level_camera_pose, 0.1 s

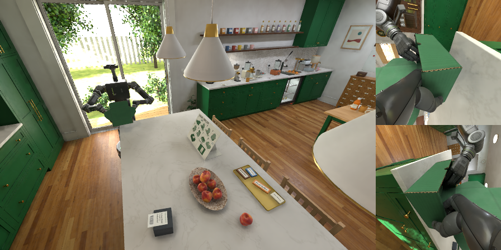R -903 922 1597, 28 76 -59, 90 0 43, 5, tips 16 35 124, 22 54 126, 4 55 126, -12 55 121, -27 52 109. L -708 945 1690, 32 69 -65, 90 0 44, 4, tips 11 -36 123, 20 -56 123, 2 -55 126, -12 -56 122, -27 -57 109. Base. Camera 1042, -1 53 85, 100 1 0
R274730649528576441590500543005t500500500i500500500m500500500r500500500l500500500 L323736673532569435590500544004t500500500i500500500m500500500r500500500l500500500 B500500500

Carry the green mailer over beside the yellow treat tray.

R274730649528576442591499542000t503520493i499492497m500496498r501494497l501499500 L323736672532569435590500544001t504481493i501504499m503513493r500502500 B500528499
